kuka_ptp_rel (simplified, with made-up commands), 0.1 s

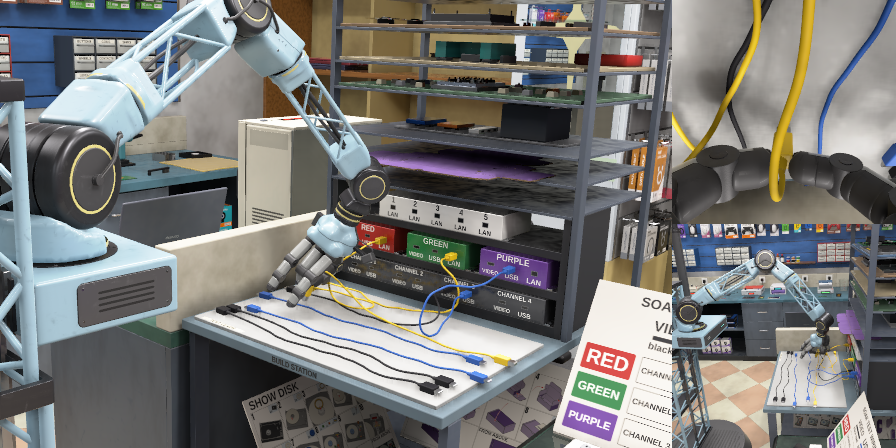R joints -22 58 -22 88 -127 -59 -39, 749 208 46, -18 41 -89, -98 -19 12, 8, tips 0 -18 158, 30 93 176, 0 13 160, -30 93 177. Torso joints 630. Base. Camera -443 -999 579, 71 67 -23, 69 -72 3

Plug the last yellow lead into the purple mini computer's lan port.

PTP_REL {A1 -0.06, A2 0.73, A3 0.10, A4 -1.23, A5 -0.95, A6 -1.50, A7 -0.03}
GRIP(0.0)
SET_thumb({thumb_x 0.0, thumb_y 1.0, thumb_z -0.4})
SET_middle({middle_x 0.0, middle_y -2.3, middle_z -0.8})
